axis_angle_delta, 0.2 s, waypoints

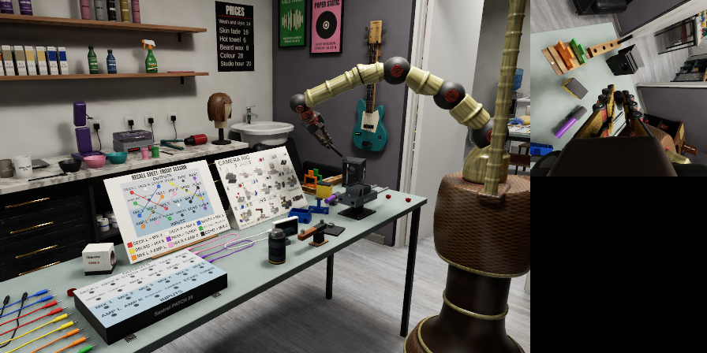R 693 140 279, -13 -69 -71, -38 -63 68, 13. Base. Camera -264 1743 629, 62 -74 -27, -77 -64 -1

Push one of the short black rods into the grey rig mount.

position: -3.2 4.1 0.0; rotation: 0.11 0.70 0.70 12.8; gripper: 0.7
base: 0.0 0.0 0.0
